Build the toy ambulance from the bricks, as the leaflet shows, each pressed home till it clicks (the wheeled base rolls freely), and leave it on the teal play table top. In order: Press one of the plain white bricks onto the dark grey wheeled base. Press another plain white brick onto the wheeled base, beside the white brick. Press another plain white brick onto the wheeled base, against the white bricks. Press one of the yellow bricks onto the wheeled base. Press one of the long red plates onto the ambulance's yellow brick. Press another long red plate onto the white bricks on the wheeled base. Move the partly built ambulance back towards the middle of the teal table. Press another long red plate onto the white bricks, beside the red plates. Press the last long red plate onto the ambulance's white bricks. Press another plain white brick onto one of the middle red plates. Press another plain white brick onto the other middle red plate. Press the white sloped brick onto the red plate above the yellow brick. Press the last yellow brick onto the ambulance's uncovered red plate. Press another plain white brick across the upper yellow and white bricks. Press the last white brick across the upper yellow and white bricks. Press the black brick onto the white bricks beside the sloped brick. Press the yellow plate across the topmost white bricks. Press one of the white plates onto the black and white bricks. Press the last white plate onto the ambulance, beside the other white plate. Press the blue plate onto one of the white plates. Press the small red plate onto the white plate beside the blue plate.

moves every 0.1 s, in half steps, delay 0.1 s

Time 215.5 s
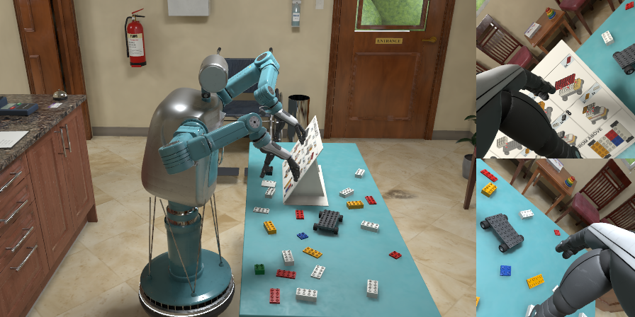C524 R538679625500600500599500487096t515488623i521606624m504606625e454644587 L554680712500600500401500513096t515512623i521394624m504394625e535616787

hold
R488512501504498509500 L506486501t500494501i500506501m500506500
R472532502513494522500 L516466499t500489501i500511501m500512500
R460544500520492532500 L533454497t500492501m500512500
R454548497521490538500 L552450495t500495500m500505500
R450550497522490540500 L560454497t500499500
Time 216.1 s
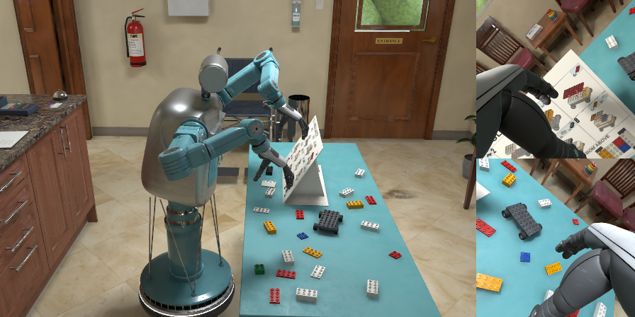C524 R531685626483598510598518492096t515488623i521606624m504606625e454649586 L559673712500600500401500513082t515502624i521405625m504406625e534615788

R446550495523490543500 L557460498t500490501i500506501m500502500
R439550492524490546500 L538474497t500497500i500503500
R435552492525490548500 L516488499t500494500i500504500
R427554490526490551500 L503498499t500487500i500509500m500505500
R417554487528490555500 Lt500502500i500498500m500501500
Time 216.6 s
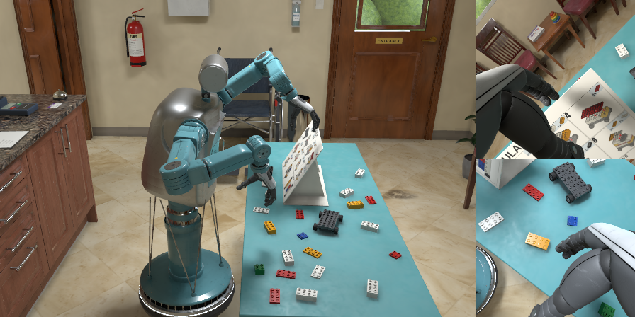C524 R511700625440575529580559511096t515488623i521606624m504606625e453664586 L569666711500600500401500513067t515492625i521412626m504409625e534615787

R407558484527492556500e482562509 Lm500499500
R398562484524494555500e466540510
R393564486518498549500e450524511
R391564490511502544500e438514511
R391568494503506535500e432508515
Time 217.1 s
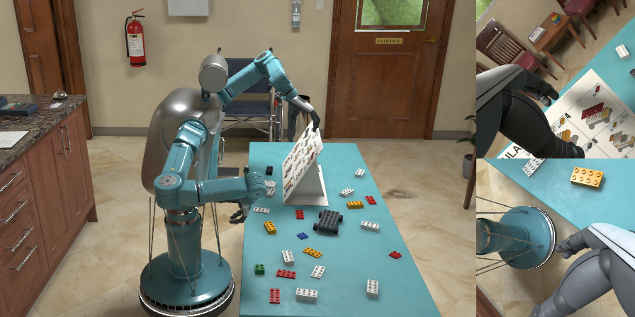C524 R486713622415536538548583528096t515488623i521606624m504606625e446674588 L569665711500600500401500513075t515498625i521408626m504408625e534615787

R393572500495510527500e423500519
R395576508487514518500e417502527
R402580516482514509500e414512537
R412584523479516503500e416520547
R418586528476516499500e417520554
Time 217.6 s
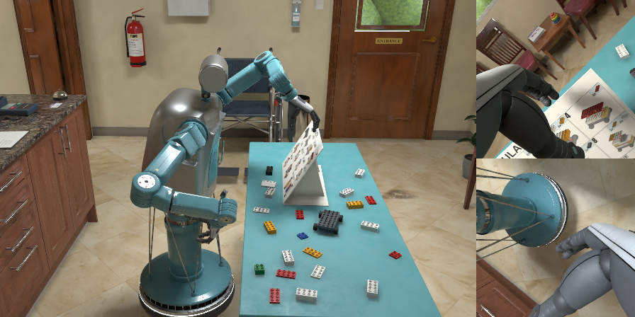C524 R459732624414524546535592517096t515488623i521606624m504606625e425677595 L569666711500600500401500513075t515498625i521408626m504408625e534615787

R425586534472516497500e420520560
R434588538473516495500e431520561
R442586540474514494500
R444586539477514493500
R451584540477514493500
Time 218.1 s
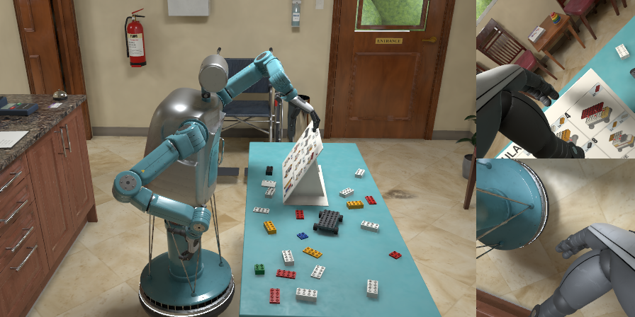C524 R440758635423538551538592488096t515488623i521606624m504606625e404682613 L569666711500600500401500513075t515498625i521408626m504408625e534615787

R454582542479512494500
R460578540479510494500
R462574539480510495500
R465572538482510495500
R467572539483510494500
